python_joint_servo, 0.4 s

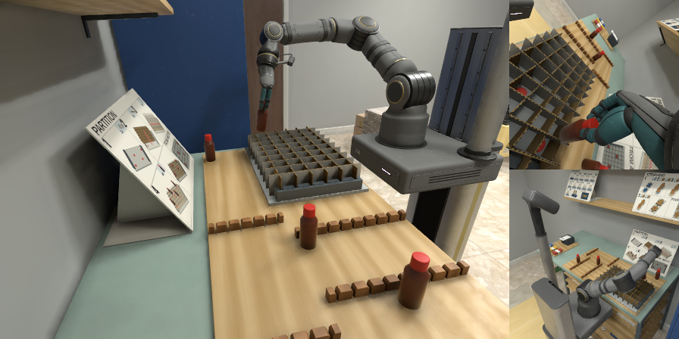R joints 84 53 89 92 -27 69 -77, 475 -117 193, 15 -15 -98, 27 96 -11, 15, tips 14 25 105, 17 53 105, 3 53 106. Torso joints 582. Base. Camera 662 750 402, -15 -89 -44, -98 19 -5
arm.servo_j([1.458, 0.932, 1.551, 1.598, -0.468, 1.196, -1.341])
arm.gripper.move(0.015)
arm.move_thumb(0.014, 0.025, 0.105)
arm.move_index(0.017, 0.053, 0.105)
arm.move_middle(0.003, 0.053, 0.106)
torso.move(0.582)
base.move(0.000, 0.000, 0.000)

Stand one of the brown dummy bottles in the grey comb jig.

arm.servo_j([1.537, 0.979, 1.556, 1.644, -0.516, 1.180, -1.393])
arm.gripper.move(0.001)
arm.move_thumb(0.014, 0.040, 0.100)
arm.move_index(0.017, 0.046, 0.103)
arm.move_middle(0.004, 0.045, 0.103)
torso.move(0.583)
